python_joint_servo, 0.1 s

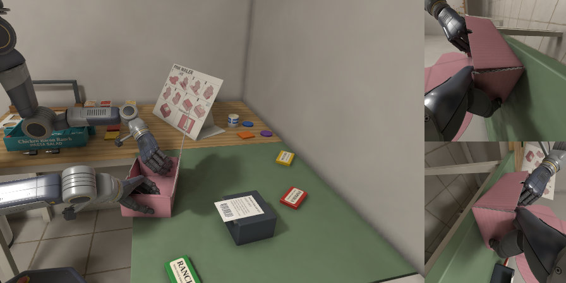R joints -34 4 24 89 33 -52 -107, 507 -47 31, 70 -6 -72, 2 100 -6, 3, tips 15 38 122, 19 57 125, 4 56 125, -12 55 121, -27 55 109. L joints 45 16 -42 77 61 -62 -128, 544 161 29, 71 -6 -71, 9 100 0, 9, tips 15 -37 122, 21 -62 124, 4 -61 125, -13 -61 121, -27 -61 109. Torso joints 620. Base. Camera 579 -648 554, 14 88 -45, 99 -14 4
right.servo_j([-0.595, 0.076, 0.417, 1.556, 0.578, -0.901, -1.869])
right.gripper.move(0.003)
right.move_thumb(0.015, 0.038, 0.122)
right.move_index(0.019, 0.057, 0.125)
right.move_middle(0.004, 0.056, 0.125)
right.move_ring(-0.012, 0.055, 0.121)
right.move_little(-0.027, 0.055, 0.109)
left.servo_j([0.780, 0.283, -0.732, 1.352, 1.069, -1.086, -2.242])
left.gripper.move(0.009)
left.move_thumb(0.015, -0.037, 0.122)
left.move_index(0.021, -0.062, 0.124)
left.move_middle(0.004, -0.061, 0.125)
left.move_ring(-0.013, -0.061, 0.121)
left.move_little(-0.027, -0.061, 0.109)
torso.move(0.620)
base.move(0.000, 0.000, 0.000)

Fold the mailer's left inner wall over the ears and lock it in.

right.servo_j([-0.594, 0.059, 0.418, 1.523, 0.606, -0.860, -1.928])
right.gripper.move(0.000)
right.move_thumb(0.020, 0.067, 0.108)
right.move_index(0.020, 0.040, 0.117)
right.move_middle(0.005, 0.046, 0.121)
right.move_ring(-0.012, 0.052, 0.119)
right.move_little(-0.027, 0.054, 0.109)
left.servo_j([0.779, 0.295, -0.721, 1.340, 1.109, -1.098, -2.246])
left.gripper.move(0.000)
left.move_thumb(0.017, -0.053, 0.116)
left.move_index(0.021, -0.057, 0.122)
left.move_middle(0.004, -0.053, 0.122)
left.move_ring(-0.012, -0.058, 0.120)
left.move_little(-0.027, -0.062, 0.109)
